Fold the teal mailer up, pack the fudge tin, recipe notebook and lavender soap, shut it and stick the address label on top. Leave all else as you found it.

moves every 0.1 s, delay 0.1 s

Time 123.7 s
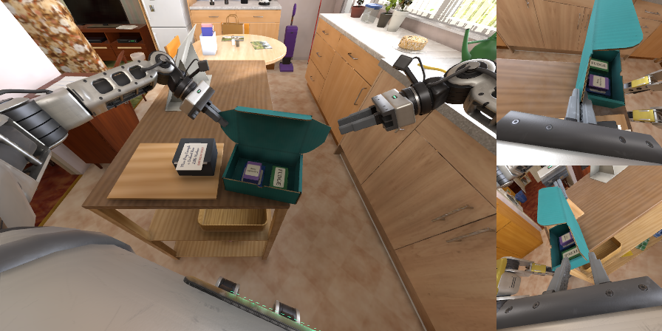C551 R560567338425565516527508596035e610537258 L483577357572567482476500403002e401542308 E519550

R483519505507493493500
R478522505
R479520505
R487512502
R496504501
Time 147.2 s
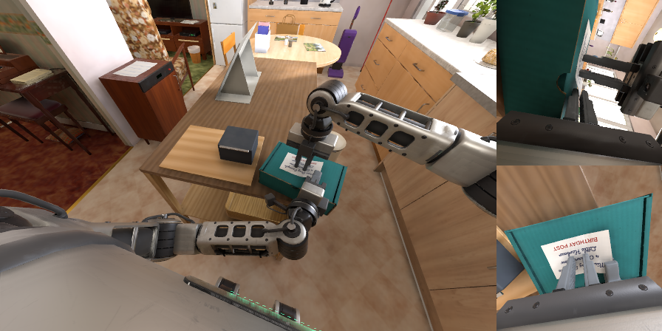C551 R539596328500600500585499448015e588543276 L549593320552514585506401513005e449595277 E519550

L501492499503500500509
L500491497
L495494489
L491496478
L486496473
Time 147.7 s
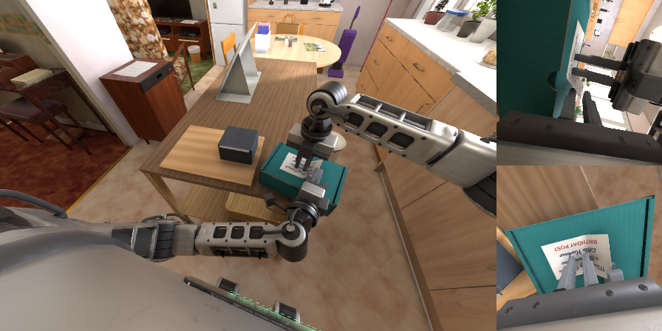C551 R539596329500600500585500448014e588543276 L547590316552512585506401510014e448596276 E519550

R501506500 L483495478
R503501499 L476484489
R504496498 L467473499e475496506
R505491498 L462467503e472493510
R504488498 L465468503
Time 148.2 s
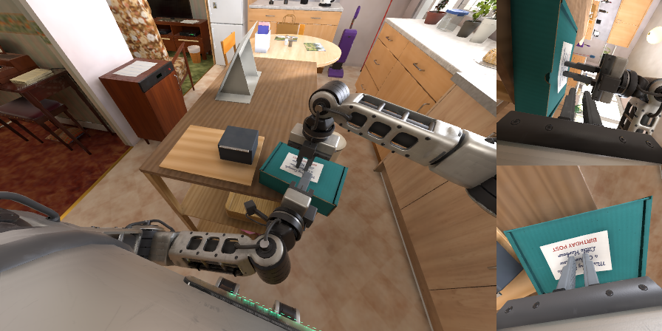C551 R540594328500600500585500448014e590542275 L532579310552512585506401510014e436595275 E519550

R503492499 L478480502
R501497500 L492493501
hold
hold
R499506501
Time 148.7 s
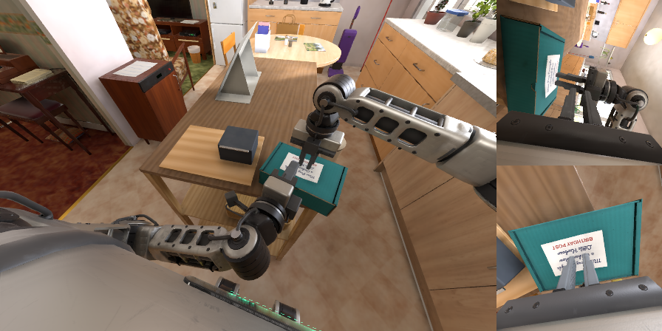C551 R541592327500600500585500448014e590541275 L526574311552512585506401510014e432594276 E519550

R498511502
R498514502500501500500
R498513503
R499509502500501500500
R499507502
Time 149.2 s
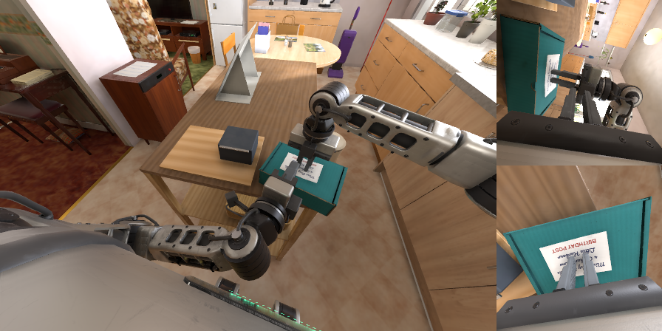C551 R541596329500600500585500447014e589543276 L526574311552512585506401510014e432594277 E519550

R499498501
R499488501
R499487501
R500493500
hold
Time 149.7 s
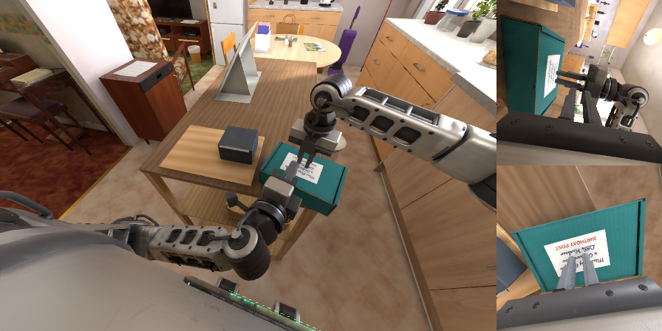C551 R540592329500600500585500447014e589541276 L526574311552512585506401510014e432594276 E519550

hold
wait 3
R501500500
hold
hold
hold
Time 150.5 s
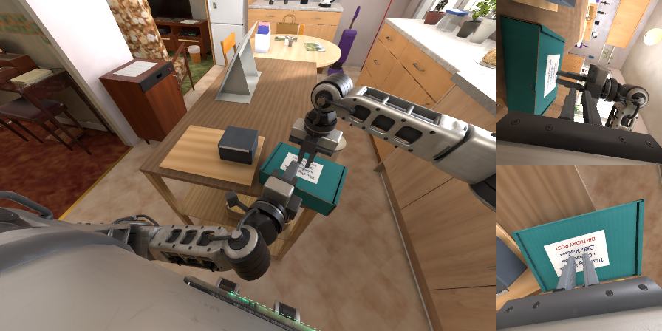C551 R540592329500600500585500447014e589541276 L526574311552512585506401510014e432594276 E519550

R500506500500500500534
R500511500
R500514500
R500513500
R500509500
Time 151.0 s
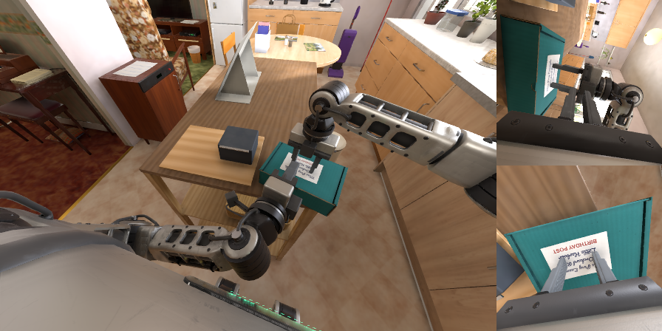C551 R540596329500600501585500447048e589543276 L526574311552512585506401510014e432594276 E519550

R500507499
R500497499
R500488499
R500486500
hold
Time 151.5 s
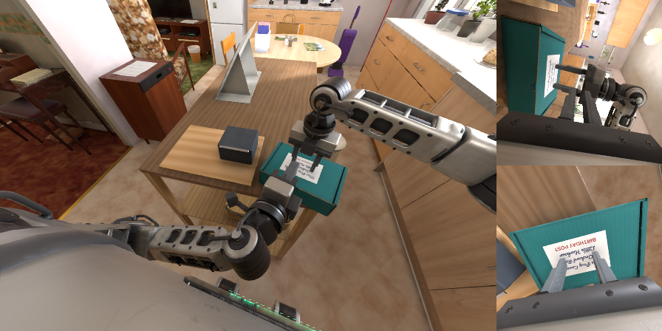C551 R540593329500600500585500447048e589542275 L526574311552512585506401510014e432594276 E519550

hold
hold
R500506500500500500540 L500500500500500500540
R500512500 L500500500500500500540
R500514500 L500500500500500500539
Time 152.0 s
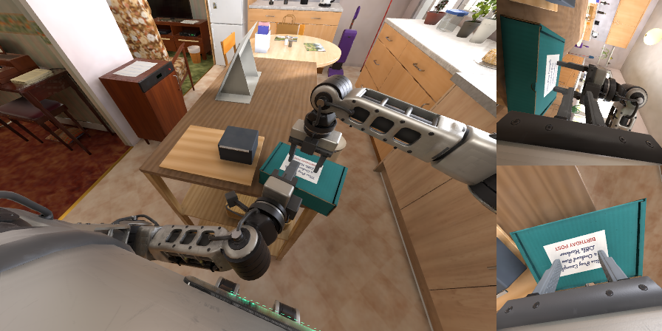C551 R540595329500600500585500447089e589542275 L526574311552512585506401510052e432594276 E519550

R500512500
R500509500 L500500500
R500506500
R500489500
R502470499
